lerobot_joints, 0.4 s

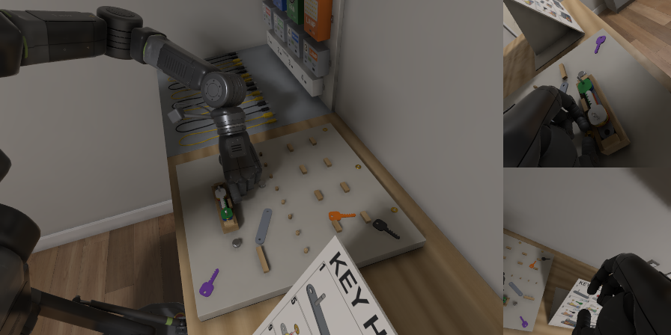R joints 134 7 -68 92 -82 113 -93, 299 46 563, 0 0 -100, 100 0 0, 11, tips 18 29 106, 17 65 108, 6 44 74, -10 40 66, -21 39 60. L joints 49 61 -71 102 99 -52 -47, 380 222 32, -9 -2 -100, -27 96 0, 1, tips 17 -35 106, 19 -57 108, 7 -45 63, -10 -42 57, -22 -42 51. Torso joints 377. Base. Camera 472 -204 533, -8 71 -70, 99 -1 -12
{"right_j1.pos": 134.3, "right_j2.pos": 7.4, "right_j3.pos": -67.5, "right_j4.pos": 91.6, "right_j5.pos": -81.5, "right_j6.pos": 113.1, "right_j7.pos": -92.7, "right_grip.pos": 11, "right_thumb_x.pos": 17.6, "right_thumb_y.pos": 28.5, "right_thumb_z.pos": 106.3, "right_index_x.pos": 17.4, "right_index_y.pos": 65.3, "right_index_z.pos": 107.7, "right_middle_x.pos": 6.1, "right_middle_y.pos": 43.8, "right_middle_z.pos": 74.2, "right_ring_x.pos": -10.2, "right_ring_y.pos": 40.0, "right_ring_z.pos": 66.3, "right_little_x.pos": -21.0, "right_little_y.pos": 39.1, "right_little_z.pos": 60.0, "left_j1.pos": 49.2, "left_j2.pos": 61.4, "left_j3.pos": -70.5, "left_j4.pos": 101.7, "left_j5.pos": 98.7, "left_j6.pos": -52.4, "left_j7.pos": -46.8, "left_grip.pos": 1, "left_thumb_x.pos": 17.3, "left_thumb_y.pos": -34.8, "left_thumb_z.pos": 106.1, "left_index_x.pos": 18.6, "left_index_y.pos": -57.5, "left_index_z.pos": 107.7, "left_middle_x.pos": 6.5, "left_middle_y.pos": -44.6, "left_middle_z.pos": 63.1, "left_ring_x.pos": -10.3, "left_ring_y.pos": -41.8, "left_ring_z.pos": 56.6, "left_little_x.pos": -21.8, "left_little_y.pos": -41.6, "left_little_z.pos": 51.5, "t1.pos": 377.4, "forward.pos": 0.0, "left.pos": 0.0, "turn_left.pos": 0.0}

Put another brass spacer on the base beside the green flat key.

{"right_j1.pos": 134.3, "right_j2.pos": 7.4, "right_j3.pos": -67.5, "right_j4.pos": 91.6, "right_j5.pos": -81.5, "right_j6.pos": 113.1, "right_j7.pos": -92.7, "right_grip.pos": 12, "right_thumb_x.pos": 17.8, "right_thumb_y.pos": 27.8, "right_thumb_z.pos": 106.5, "right_index_x.pos": 17.3, "right_index_y.pos": 65.4, "right_index_z.pos": 107.7, "right_middle_x.pos": 6.1, "right_middle_y.pos": 43.9, "right_middle_z.pos": 74.8, "right_ring_x.pos": -10.3, "right_ring_y.pos": 40.8, "right_ring_z.pos": 65.9, "right_little_x.pos": -20.4, "right_little_y.pos": 38.8, "right_little_z.pos": 59.9, "left_j1.pos": 51.7, "left_j2.pos": 65.3, "left_j3.pos": -68.9, "left_j4.pos": 110.5, "left_j5.pos": 92.5, "left_j6.pos": -50.9, "left_j7.pos": -38.1, "left_grip.pos": 0, "left_thumb_x.pos": 17.8, "left_thumb_y.pos": -40.8, "left_thumb_z.pos": 103.1, "left_index_x.pos": 19.7, "left_index_y.pos": -51.6, "left_index_z.pos": 105.2, "left_middle_x.pos": 6.6, "left_middle_y.pos": -44.4, "left_middle_z.pos": 63.2, "left_ring_x.pos": -10.6, "left_ring_y.pos": -41.8, "left_ring_z.pos": 56.6, "left_little_x.pos": -21.7, "left_little_y.pos": -41.4, "left_little_z.pos": 50.7, "t1.pos": 377.4, "forward.pos": 0.0, "left.pos": -0.1, "turn_left.pos": 0.0}
